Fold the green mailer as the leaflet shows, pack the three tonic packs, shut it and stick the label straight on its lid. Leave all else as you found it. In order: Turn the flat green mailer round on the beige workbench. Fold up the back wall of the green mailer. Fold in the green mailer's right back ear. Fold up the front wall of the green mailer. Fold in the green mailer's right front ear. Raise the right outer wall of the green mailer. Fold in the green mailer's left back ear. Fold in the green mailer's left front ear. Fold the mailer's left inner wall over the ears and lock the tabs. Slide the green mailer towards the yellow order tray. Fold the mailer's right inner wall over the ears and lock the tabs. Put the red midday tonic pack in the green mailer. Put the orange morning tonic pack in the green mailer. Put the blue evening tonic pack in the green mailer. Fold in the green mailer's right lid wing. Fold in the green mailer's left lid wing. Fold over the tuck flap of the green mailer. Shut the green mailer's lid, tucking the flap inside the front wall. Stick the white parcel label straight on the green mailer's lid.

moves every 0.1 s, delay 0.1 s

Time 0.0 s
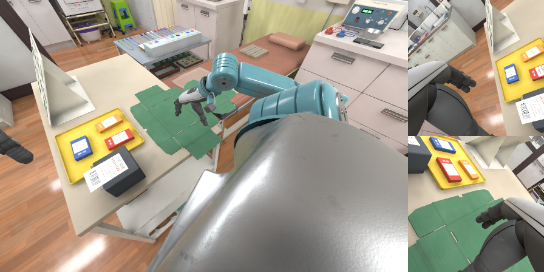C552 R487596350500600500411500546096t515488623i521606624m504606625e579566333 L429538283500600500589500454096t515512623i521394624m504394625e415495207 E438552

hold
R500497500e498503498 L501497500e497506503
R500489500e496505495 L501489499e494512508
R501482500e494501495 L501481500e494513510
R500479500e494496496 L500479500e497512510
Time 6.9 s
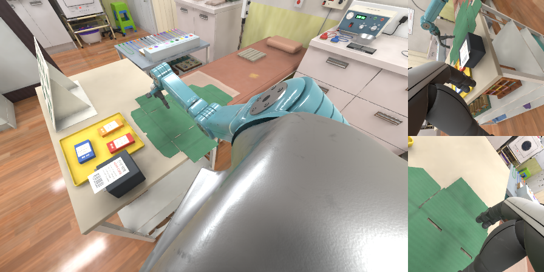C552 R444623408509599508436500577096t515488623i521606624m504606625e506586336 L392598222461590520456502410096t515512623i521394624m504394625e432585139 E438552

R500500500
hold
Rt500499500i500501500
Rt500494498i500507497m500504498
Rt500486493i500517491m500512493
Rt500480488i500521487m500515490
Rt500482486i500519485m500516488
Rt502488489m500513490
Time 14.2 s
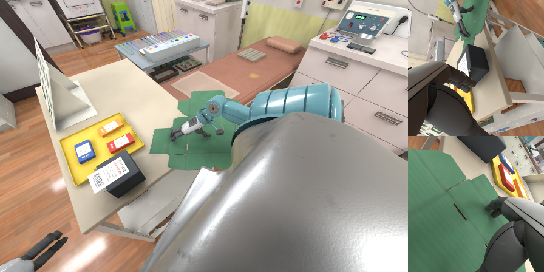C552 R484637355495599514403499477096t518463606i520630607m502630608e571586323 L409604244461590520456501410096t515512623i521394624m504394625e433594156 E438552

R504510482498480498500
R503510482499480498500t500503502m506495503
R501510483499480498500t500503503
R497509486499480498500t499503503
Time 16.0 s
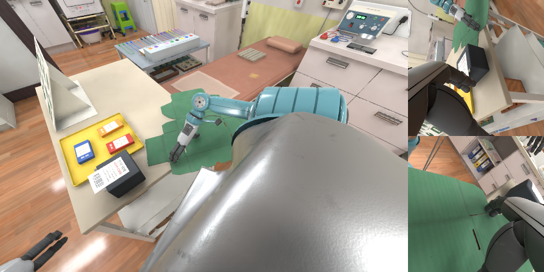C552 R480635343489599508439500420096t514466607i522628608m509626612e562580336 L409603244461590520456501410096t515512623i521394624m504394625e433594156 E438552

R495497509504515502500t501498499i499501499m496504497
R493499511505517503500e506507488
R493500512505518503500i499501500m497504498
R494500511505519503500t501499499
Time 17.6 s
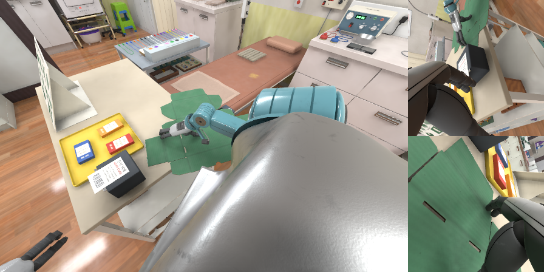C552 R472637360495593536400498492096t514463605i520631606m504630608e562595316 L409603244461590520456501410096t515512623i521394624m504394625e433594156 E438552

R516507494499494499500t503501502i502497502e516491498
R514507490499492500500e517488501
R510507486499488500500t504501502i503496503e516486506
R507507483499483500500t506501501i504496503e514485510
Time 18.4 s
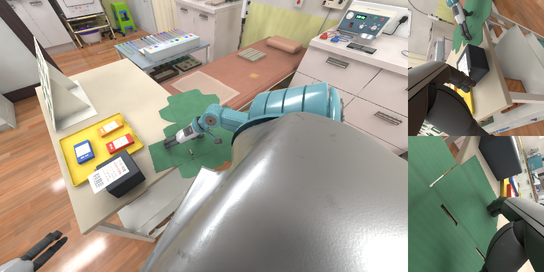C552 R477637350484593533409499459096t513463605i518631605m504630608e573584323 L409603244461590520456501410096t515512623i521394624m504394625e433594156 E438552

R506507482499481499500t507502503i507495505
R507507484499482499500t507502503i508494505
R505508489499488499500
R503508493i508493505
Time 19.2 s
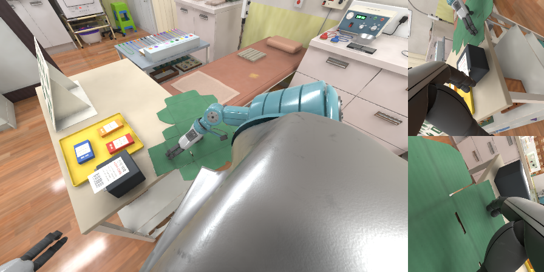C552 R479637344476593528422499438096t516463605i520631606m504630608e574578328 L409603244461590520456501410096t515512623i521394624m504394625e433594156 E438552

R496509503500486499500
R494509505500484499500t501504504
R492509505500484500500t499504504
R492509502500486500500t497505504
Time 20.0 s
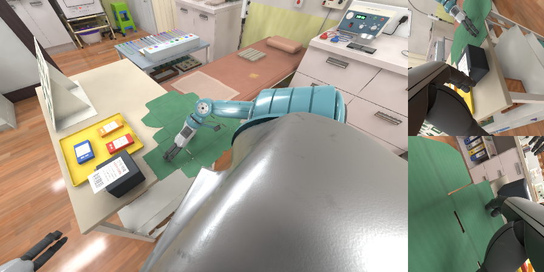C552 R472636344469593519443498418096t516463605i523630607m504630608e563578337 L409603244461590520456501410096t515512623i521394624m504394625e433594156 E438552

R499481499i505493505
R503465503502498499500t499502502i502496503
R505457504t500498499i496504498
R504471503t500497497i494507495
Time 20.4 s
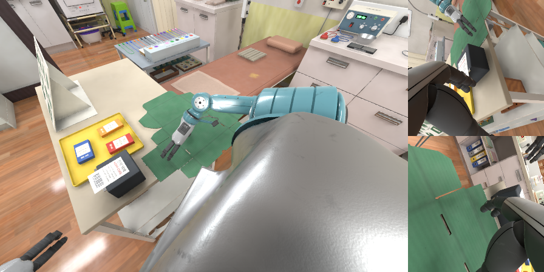C552 R472626344469593519446499416096t515467609i527622612m504630608e565571341 L409603244461590520456501410096t515512623i521394624m504394625e433594156 E438552

hold
Rt500498498
hold
R500500500
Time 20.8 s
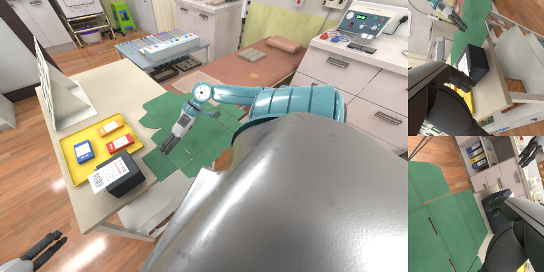C552 R473621345469593519447499415096t515464606i522629607m504630608e566570341 L409603244461590520456501410096t515512623i521394624m504394625e433594156 E438552

B500495498
B499486496
B498476493
B498467490
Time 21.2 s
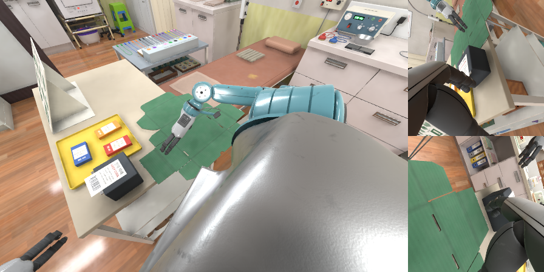C552 R473621345469593519447500415096t515464606i522629607m504630608e566570342 L409603244461590520456501410096t515512623i521394624m504394625e433594156 E438552

B497459487
B496452485
B496445483
B495440482
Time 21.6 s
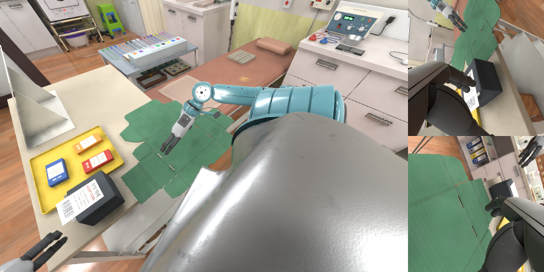C552 R473621345469593519447500415096t515464606i522629607m504630608e566570342 L409603244461590520456501410096t515512623i521394624m504394625e433594156 E438552

B495436480
R500500500 B495434479
B494433479
B494433480
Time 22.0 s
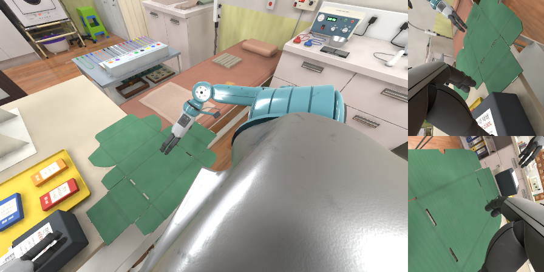C552 R473621345469593519447499415096t515464606i522629607m504630608e566570341 L409603244461590520456501410096t515512623i521394624m504394625e433594155 E438552

B495435480
B495439481
B495443482
B496448484
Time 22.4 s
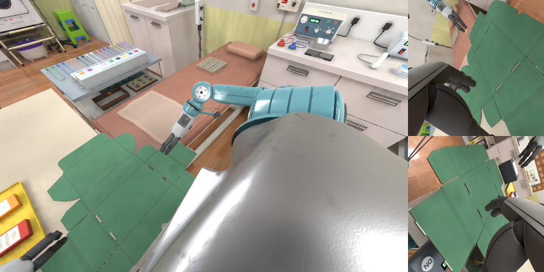C552 R472621345469593519447499415096t515464606i522629607m504630608e566570341 L409603244461590520456501410096t515512623i521394624m504394625e433594155 E438552

B497455486
B497463489
B498472491
B499481494
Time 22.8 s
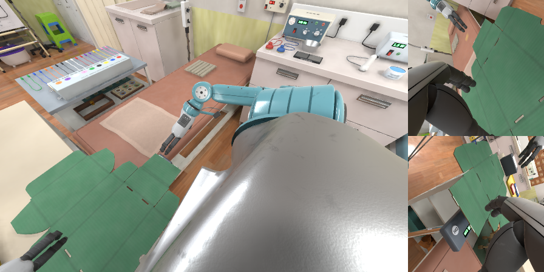C552 R472621345469593518447499415096t515464606i522629607m504630608e566570341 L409603244461590520456501410096t515512623i521394624m504394625e433594155 E438552

B500491497
hold
hold
hold
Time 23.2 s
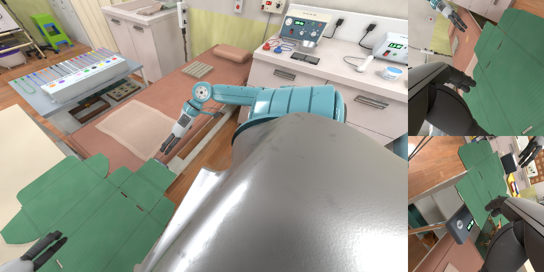C552 R472621345469593519447499415096t515464606i522629607m504630608e566570342 L409603244461590520456501410096t515512623i521394624m504394625e433594156 E438552

hold
hold
hold
E502500
E517500
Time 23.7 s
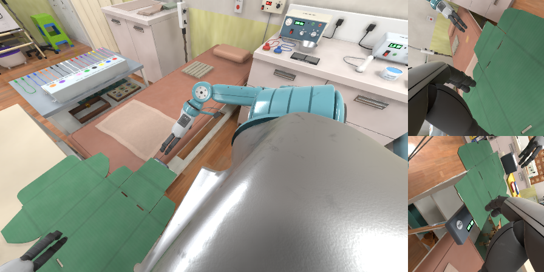C552 R473621345469593519446499416096t515464606i522629607m504630608e566570341 L409603245461590520456501410096t515512623i521394624m504394625e433594156 E438552

E544501
E576502
E607503
E631503
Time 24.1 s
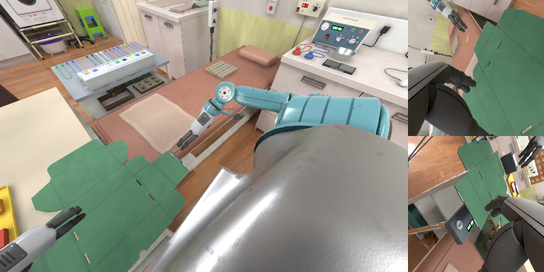C553 R504621348475593526426499433096t515464606i522629607m504630608e593570320 L416603268468590530433501425096t515512623i521394624m504394625e414594177 E454553

E646504
E651504
E645504
E628503
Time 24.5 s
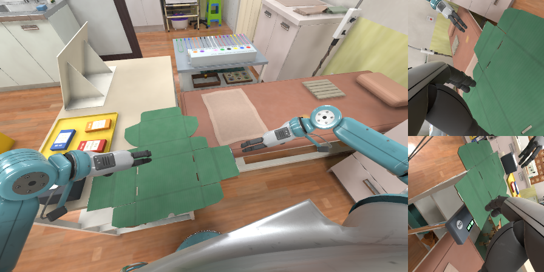C554 R572621323496593536400499491096t515464606i522629607m504630608e626570247 L453603312492590543402501480096t515512623i521394624m504394625e398594239 E490553

E601502
E567502
hold
hold
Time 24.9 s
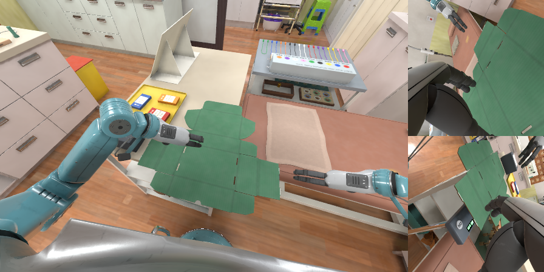C554 R598621292509593535404499526096t515464606i522629607m504630608e622569202 L484603323508590543401501516096t515512623i521394624m504394625e406594275 E511554

hold
hold
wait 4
R500500500499502501500
R499500500497504503500
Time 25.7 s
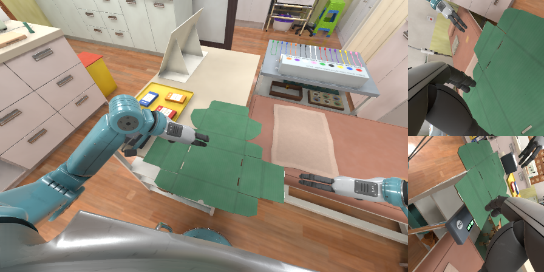C554 R599621290509593535404499528096t515464606i522629607m504630608e622569200 L485603324509590543402501517096t515512623i521394624m504394625e407594277 E512554

R498500501496507505500
R497500501494511507500
R496499501492514509500e497507502
R496498502490516511500e496509503
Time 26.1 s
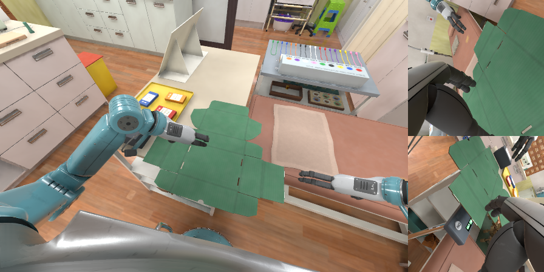C554 R598621290506596526409494541096t515464606i522629607m504630608e621571200 L485603324509590543402501517096t515512623i521394624m504394625e407594277 E512554

R495498504489519513500e496509504
R493498504487521515500e496508505
R492497505485523517500e496509506
R491496506484524519500e495509506
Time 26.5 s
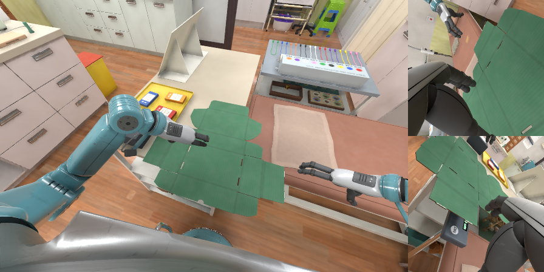C554 R595620291491599509426487566096t515464606i522629607m504630608e620574203 L485603324509590543402501517096t515512623i521394624m504394625e407594277 E512554

R490494508483526520500e495510507
R490493510482527521500e495510508
R489492511481527522500e495511509
R489491513480527523500e494511510
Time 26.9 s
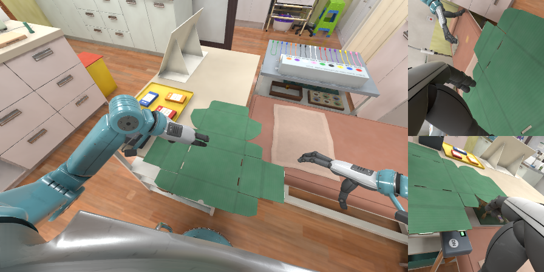C554 R590617294462592493460491591096t515464606i522629607m504630608e618579206 L485603324509590543402501517096t515512623i521394624m504394625e407594277 E512554

R489490514480527523500e494511510
R490489516480526523500e494510510
R491489517479526524500e494509511
R492490517479525523500e494508511
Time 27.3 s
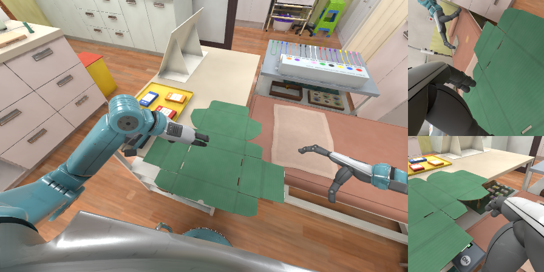C554 R584612300431571489498513599096t515464606i522629607m504630608e615583210 L485603324509590543402501517096t515512623i521394624m504394625e407594277 E512554

R492490517480523522500e494508510
R494490517481521521500e495508510
R495491516482520520500e495507510
R495492515483518518500e495506509
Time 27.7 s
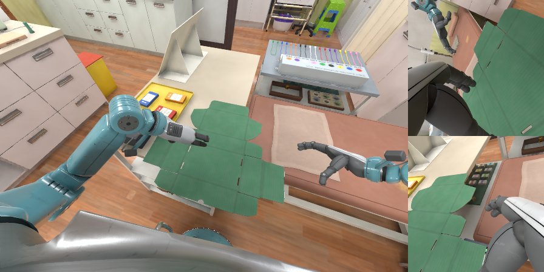C554 R581606308410543499520544588096t515464606i522629607m504630608e613586215 L485603324509590543402501517096t515512623i521394624m504394625e407594277 E512554

R496492514485516516500e495505509
R497493513487514515500
R498495511488511513500
R498496508490509510500
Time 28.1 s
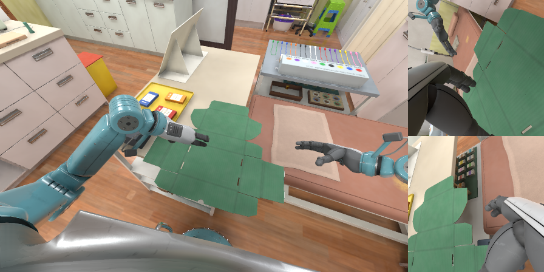C554 R579603314403522513524566571096t515464606i522629607m504630608e611588219 L485603324509590543402501517096t515512623i521394624m504394625e407594276 E512554

R499497506493507507500
R499498505495505505500
hold
R500500501499501501500
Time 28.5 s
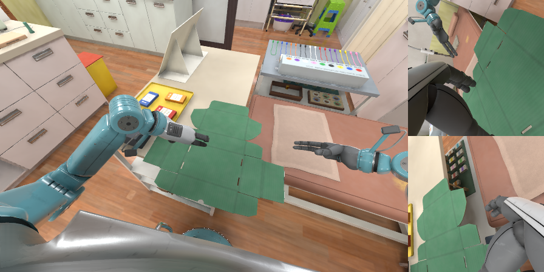C554 R578601317403514519523576561096t515464606i522629607m504630608e611588220 L485603324509590543402501517096t515512623i521394624m504394625e407594277 E512554

hold
hold
hold
Rt501503503i500496504m500498502
Rt503509509i500490510m500492508
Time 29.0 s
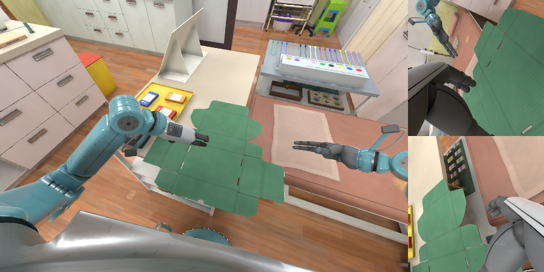C554 R578601317403514520523576561096t515464606i522629608m504630608e611588220 L485603324509590543402501517096t515512623i521394624m504394625e407594276 E512554

Rt499518514i500483514m500486512
Rt499519513i500481513m500483513
Rt500516509i500485509
Rm500488506
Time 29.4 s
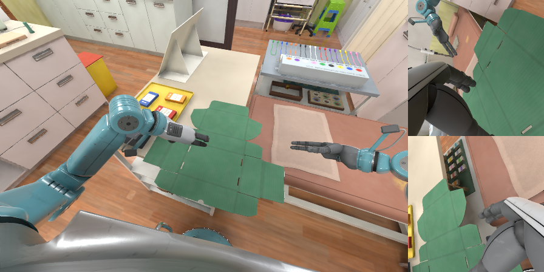C554 R578601317403514520523576561096t515483621i522610623m504613622e611588220 L485603324509590543402501517096t515512623i521394624m504394625e407594276 E512554

Rt500504502
hold
Ri500501500 Li500499500
Lt500505498i500494497m500497498
Lt499512494i500488494m500490494
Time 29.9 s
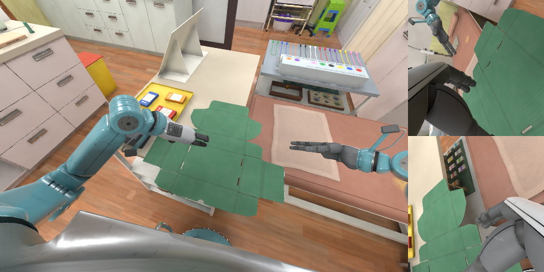C554 R578601317403514520523576561096t515488623i522605624m504606625e611588220 L485603324509590543402501517096t515513623i521394624m504393625e407594276 E512554

Lt499519489i500481488m500482489
Lt501520485i500480486m500482487
Lt498513489m500489491
Lt500506493i500492492m500492493
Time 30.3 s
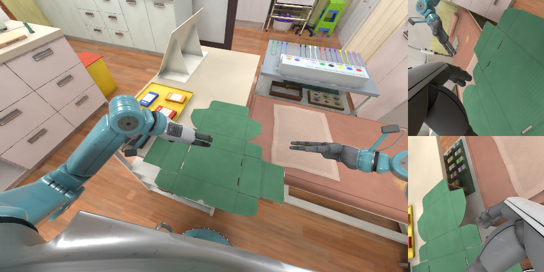C554 R578601317403514520523576561096t515488623i522606624m504606625e611588220 L485603324509590543402501517096t515533611i521376613m504376613e407594276 E512554

Lt500502497m500495496
hold
Li500499499
hold
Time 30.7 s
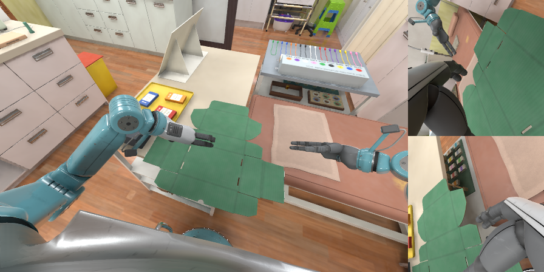C554 R578601317403514520523576561096t515488623i522606624m504606625e611588220 L485603324509590543402501517096t515536606i521370607m504370608e407594276 E512554

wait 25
R499504504499500501500t500507501i500494501m500497500 L509520501500502500500
R497508508t500512501i500489501m500492500 L518540502500504500500
R497511510499500502500t500516501i500485501m500487500 L520548502500505500500
R498511510498500502500t500513500i500488500m500487500 L518546502500505500500
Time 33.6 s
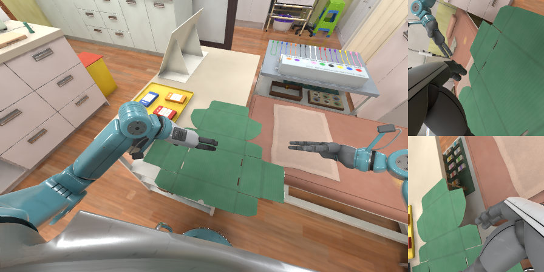C554 R577603319403513520522577560088t515496624i521597625m504601625e610590223 L490614324510590542402501521096t515536606i521370607m504370608e410597273 E512554

R498510510498500502500t500513500i500488500m500488500 L514543501500504500500
R497510510498500502500t500507500i500490500m500488500 L509538501e509509489
R497510510498501502500t500507500i500495500m500490500 L504530501501501499500
R497510510498501502500i500496500m500495500 L501524500
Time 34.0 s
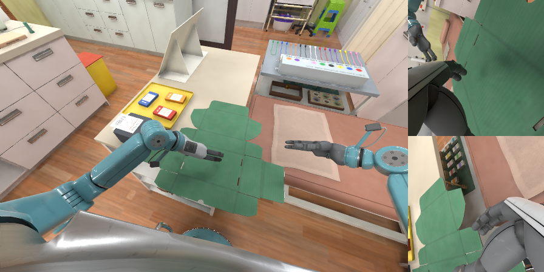C554 R576608323402510519520579558059t515510624i521583626m504585625e608591227 L495631325512590542403501526096t515536606i521370607m504370608e413600269 E512554

R498510510499500502500m500499500 L500518500500500500500
R497511510499500502500t501512499i499491499m500497500 L500514499
R497510510498500502500t500502500i500498500m500499500 L498510493500498500500
R498511511t500499500i500501500m500499500 L495509488499496501500
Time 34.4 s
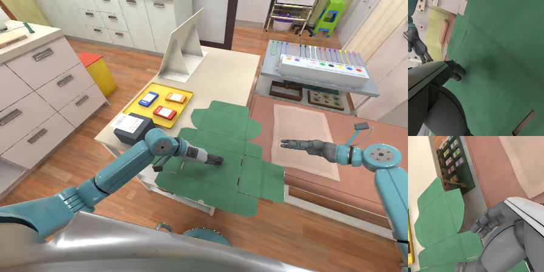C554 R575612328402507520517581556046t516517624i521577625m504581625e605592233 L496636325513589543403502526096t513537605i519369606m504370608e413601267 E512554

R498511511498501501500 L494507484499494501500t505500502i504502502
R497510510498501502500 L493507482499494501500t508500502
R497510510498500502500i500501500 L493507482499494501500t510500501i505504503
R497510510498500502500 L493507484499495501500t512500501i506504503
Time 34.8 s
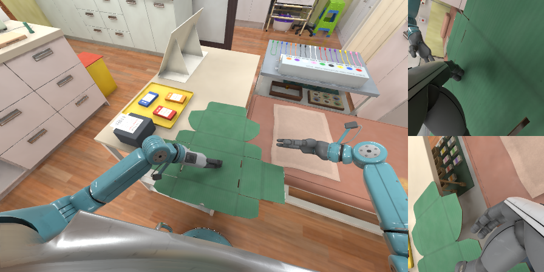C554 R574617332402505519515583553051t515514624i521580625m504581625e603593238 L494637319509589544401502517096t508536606i517368605m504370608e411602260 E512554

R498510510 L496507491t513500501i506505504
R497510509499501502500 L498507498499501500500i507505504
R498506506 L499507501t513500501i507506505
R499502503499500500500 Lt513500501i508506505
